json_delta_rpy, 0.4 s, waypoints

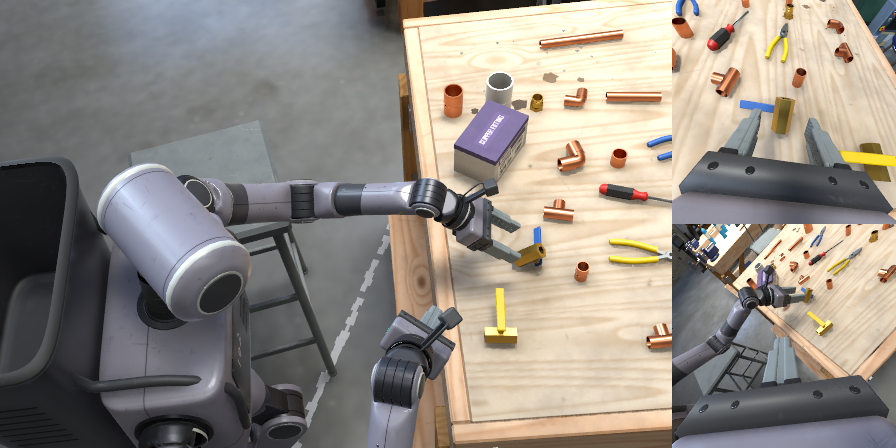R 458 -34 296, 33 76 -56, 77 -56 -30, 0. L 653 239 77, 76 -15 -63, -20 -98 0, 62. Camera 370 -696 1471, -3 59 -80, 99 -8 -10

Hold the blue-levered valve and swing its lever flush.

{"left": {"position": {"x": 7.0, "y": -0.8, "z": -12.5}, "rotation": {"roll": 0.0, "pitch": 0.0, "yaw": 0.8}}}
